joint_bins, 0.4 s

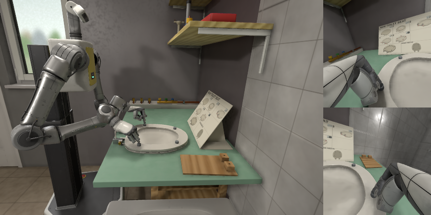R joints -27 26 -32 130 -45 -70 101, 377 -305 839, 47 7 -88, 56 -79 24, 0, tips 22 47 87, 19 49 134, 7 47 81, -10 44 72. L joints 5 9 -67 110 -46 -86 100, 439 -34 839, 39 -27 -88, -86 -46 -24, 0, tips 22 -48 87, 19 -51 134, 7 -47 81, -11 -43 71. Torso joints 780. Base. Camera 329 -1107 1281, 20 93 -30, 98 -21 2

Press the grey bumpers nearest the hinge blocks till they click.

128 128 130 119 128 137 133 0 128 128 128 128 128 128 128 128 128 128 128 128 127 128 129 120 127 133 133 0 128 128 128 128 128 128 128 128 128 128 128 128 128 128 128 128
